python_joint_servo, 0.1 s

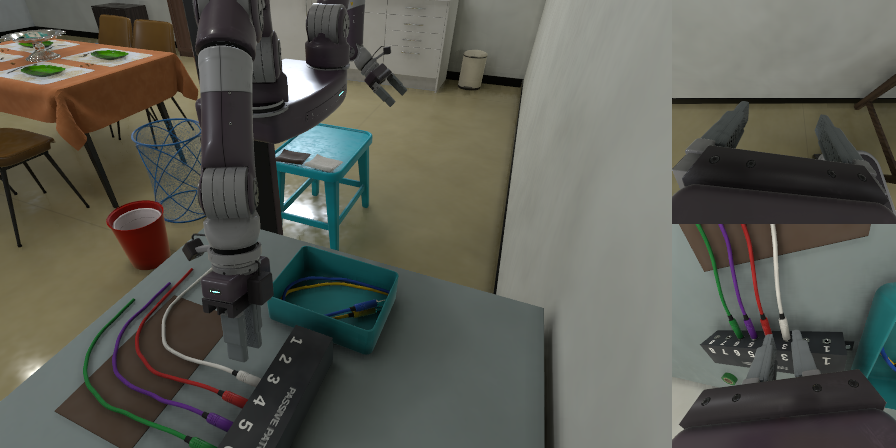R joints 63 26 63 49 0 22 -64, 295 -642 86, 15 -30 -94, 0 95 -30, 24. L joints 96 45 20 119 85 52 -13, 208 463 101, 79 -4 -61, -14 -98 -11, 94. Torso joints 740. Base. Camera 552 -912 559, -31 74 -59, 92 39 0
right.servo_j([1.092, 0.457, 1.093, 0.859, -0.004, 0.391, -1.113])
right.gripper.move(0.024)
left.servo_j([1.670, 0.791, 0.344, 2.084, 1.476, 0.901, -0.235])
left.gripper.move(0.094)
torso.move(0.740)
base.move(0.000, 0.000, 0.000)

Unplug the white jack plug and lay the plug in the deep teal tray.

right.servo_j([1.092, 0.487, 1.087, 0.843, -0.005, 0.383, -1.112])
left.servo_j([1.670, 0.790, 0.344, 2.085, 1.477, 0.901, -0.236])
